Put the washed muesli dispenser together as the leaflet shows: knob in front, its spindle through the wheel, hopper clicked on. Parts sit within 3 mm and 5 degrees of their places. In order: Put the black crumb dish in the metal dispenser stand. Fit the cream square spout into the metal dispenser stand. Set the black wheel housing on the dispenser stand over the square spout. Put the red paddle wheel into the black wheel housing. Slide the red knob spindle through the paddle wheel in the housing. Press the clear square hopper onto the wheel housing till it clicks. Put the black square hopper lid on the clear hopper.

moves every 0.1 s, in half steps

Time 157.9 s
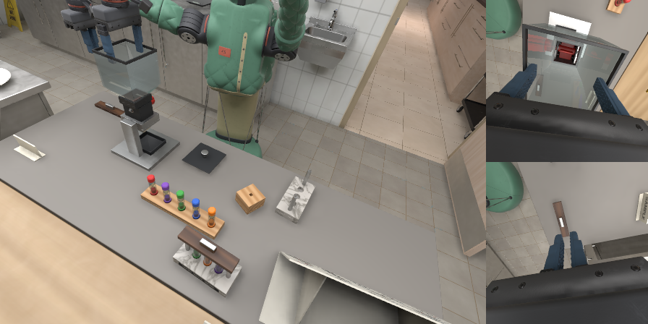C544 R382599473500600500455500411012e323561583 L426582432500600499455499411094e545515476

hold
hold
hold
hold
hold
L504496501498500499500
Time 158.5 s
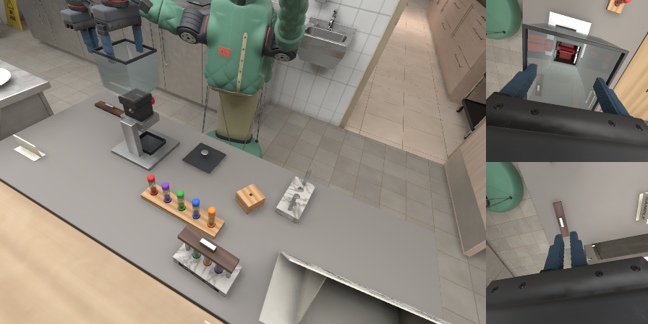C544 R382599473500600500455500411012e323561583 L426582432500600499455499411094e545515476

L504492501
L504490501
L504490501498500499500
L503494503
L503500503
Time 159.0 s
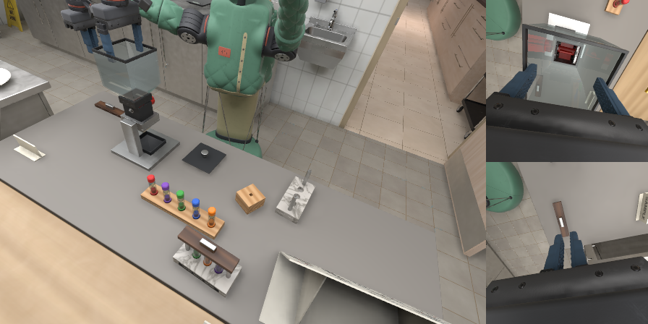C544 R382599473500600500455500411012e323561583 L426581432501600498455499411094e545514477

L504504501
L504504501
L504506501
L504510501498500499500
hold
